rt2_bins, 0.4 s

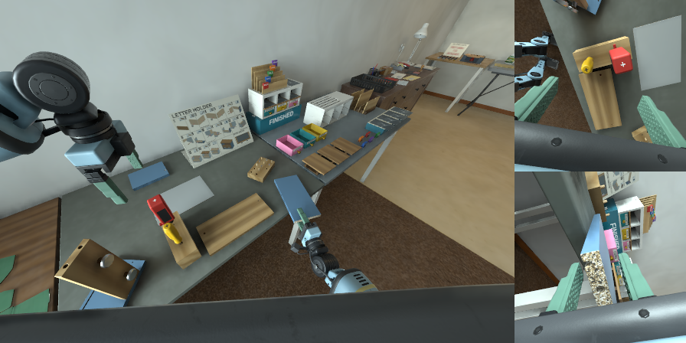R 513 -206 768, 98 22 0, 0 0 100, 46. L 410 278 1130, -1 1 -100, 99 12 0, 100. Base. Head -3 45. Camera 124 -4 1423, 71 -4 -70, -5 -100 0

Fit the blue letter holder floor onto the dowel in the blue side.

0 140 131 128 128 128 128 149 128 128 128 128 128 128 22 128 128 128 128 128
